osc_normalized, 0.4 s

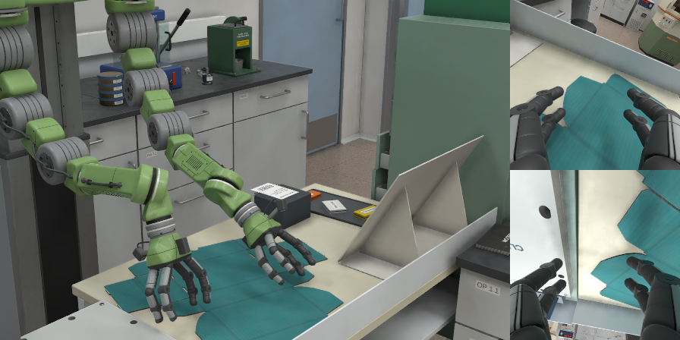R 722 -225 875, 42 -6 -91, -15 98 -13, 94, tips 18 -55 147, 18 55 146, -18 55 146, -18 -55 146. L 804 35 887, 82 4 -57, 22 -94 25, 93, tips 18 55 147, 18 -54 147, -18 -54 147, -18 54 147. Base. Camera 1667 -1087 1607, -62 71 -33, 75 66 0

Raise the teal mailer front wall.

[0.049, 0.068, -0.084, -0.075, 0.003, 0.196, -0.49, 0.000, 0.000, 0.000, 0.000, 0.000, 0.000, 0.000, 0.000, 0.000, 0.000, 0.000, 0.000, 0.005, 0.042, -0.163, 0.003, 0.000, 0.028, -0.48, 0.000, 0.000, 0.000, 0.000, 0.000, 0.000, 0.000, 0.000, 0.000, 0.000, 0.000, 0.000, 0.000, 0.000, 0.000]
